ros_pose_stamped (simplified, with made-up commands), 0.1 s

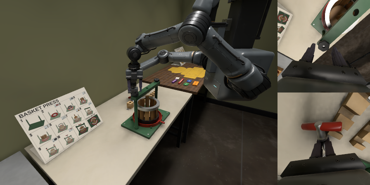R 621 -346 21, 0 8 -100, -99 -14 -2, 14. L 552 67 319, 0 1 -100, -100 -4 0, 56. Base. Camera 465 823 664, 8 -90 -44, -100 -8 -2
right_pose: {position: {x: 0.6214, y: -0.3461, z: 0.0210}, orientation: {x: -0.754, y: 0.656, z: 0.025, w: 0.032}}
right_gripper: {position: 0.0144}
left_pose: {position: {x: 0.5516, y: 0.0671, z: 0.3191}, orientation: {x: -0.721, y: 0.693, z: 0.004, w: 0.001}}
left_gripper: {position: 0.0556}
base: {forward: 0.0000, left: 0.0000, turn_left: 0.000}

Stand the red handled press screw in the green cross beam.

right_pose: {position: {x: 0.6196, y: -0.3440, z: 0.0455}, orientation: {x: -0.764, y: 0.644, z: 0.024, w: 0.037}}
right_gripper: {position: 0.0000}
left_pose: {position: {x: 0.5492, y: 0.0583, z: 0.3375}, orientation: {x: -0.730, y: 0.683, z: 0.005, w: -0.024}}
left_gripper: {position: 0.0436}
base: {forward: 0.0000, left: -0.0001, turn_left: 0.000}
